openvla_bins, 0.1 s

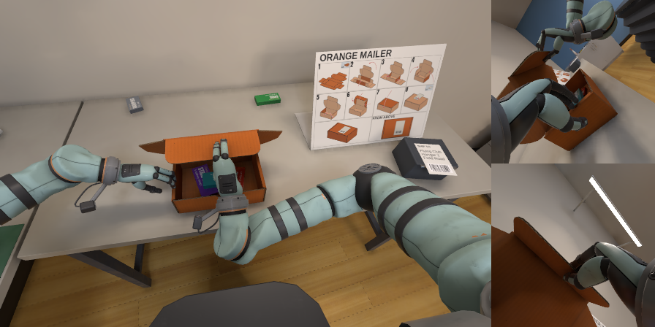R -58 -37 496, -15 -68 71, -1 -72 -69, 0, tips 13 32 104, 17 43 106, 3 44 105. L -208 62 579, 37 48 80, -90 39 19, 28, tips 13 -18 104, 18 -61 105, 4 -57 105. Base. Head -8 49. Camera 586, 1 -60 -80

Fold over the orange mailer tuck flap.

128 127 126 129 128 128 0 128 128 128 128 128 128 128 128 128 128 128 128 128 128 128 92 128 128 128 128 128 128 128 127 128 128 128 128 128 128
